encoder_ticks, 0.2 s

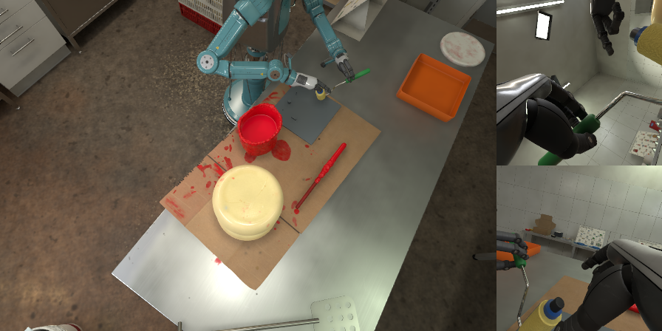R joints -40 46 29 136 34 -27 52, 395 -353 152, 54 40 -74, 84 -32 44, 71, tips 15 -12 123, 15 105 124, 6 43 74. L joints 39 -12 -53 54 -5 25 -2, 524 -234 137, 70 -66 -26, 15 50 -85, 16, tips 15 -29 124, 21 -59 125, 4 -60 125. Torso joints 370. Base. Camera 337 -1195 1160, -9 35 -93, 94 35 4
1596,2570,2382,3596,2433,1745,2643,71,15,-12,123,15,105,124,6,43,74,2489,1915,1444,2665,1992,2336,2028,16,15,-29,124,21,-59,125,4,-60,125,370,0,0,2048

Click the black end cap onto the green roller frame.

1600,2576,2381,3597,2438,1732,2649,62,15,-4,125,15,95,126,6,43,74,2490,1915,1443,2665,1992,2336,2028,1,16,-50,117,20,-46,120,4,-54,123,370,0,0,2048
